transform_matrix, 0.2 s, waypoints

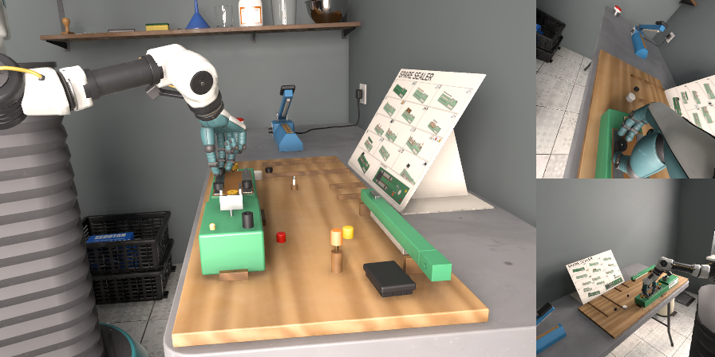R 430 -342 93, 0 -1 -100, 75 67 -1, 24, tips 15 27 124, 24 66 125, 6 66 125, -10 40 66, -22 39 59. Base. Camera 121 -1201 315, 42 87 -27, 89 -45 -5
matrix: -0.667 0.745 0.001 0.430 0.745 0.667 -0.008 -0.342 -0.007 -0.005 -1.000 0.093; gripper: 0.024; thumb: 0.015 0.027 0.124; index: 0.024 0.066 0.125; middle: 0.006 0.066 0.125; ring: -0.010 0.040 0.066; little: -0.022 0.039 0.059
base: 0.000 0.000 0.000

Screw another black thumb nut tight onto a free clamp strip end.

matrix: -0.908 0.418 -0.002 0.430 0.418 0.908 0.001 -0.342 0.002 0.000 -1.000 0.093; gripper: 0.022; thumb: 0.015 0.029 0.124; index: 0.024 0.064 0.125; middle: 0.006 0.064 0.125; ring: -0.010 0.041 0.066
